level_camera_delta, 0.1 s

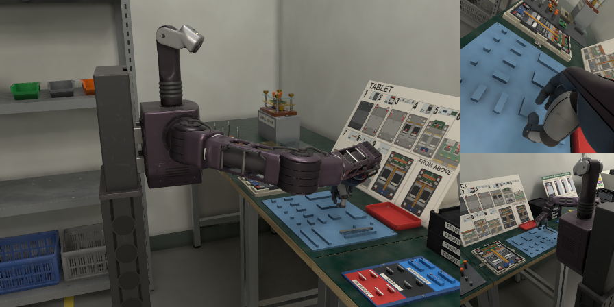R 293 517 1198, -11 99 -2, -13 0 99, 7, tips 14 24 91, 15 52 91, 5 36 62, -8 34 56, -18 32 50. Base. Camera 565, -1 28 96, 100 2 0

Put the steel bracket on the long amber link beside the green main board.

R509506451500500499499t500500499i500499499m500500499r500500499l500501500 B500500500
